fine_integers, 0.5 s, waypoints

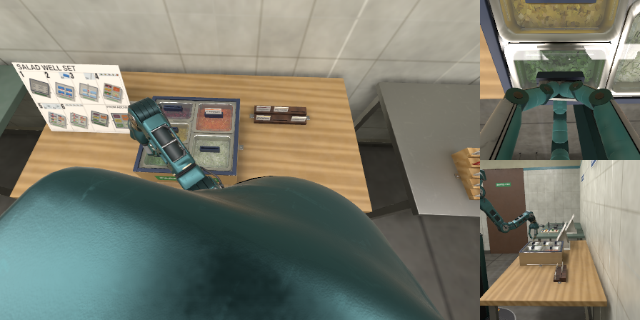R 239 457 178, -4 -5 -100, -5 -100 5, 3, tips 0 -9 153, 6 4 152, -11 7 153. Base. Camera 82 29 846, 35 20 -91, 49 -87 0
23906,45707,17826,30862,-766,-609,280,0,-888,15258,623,360,15170,-1128,651,15263,0,0,0

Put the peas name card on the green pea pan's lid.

24004,45533,16826,31530,-679,-1085,0,0,-785,15305,108,51,14864,-518,246,14916,-16,0,-5
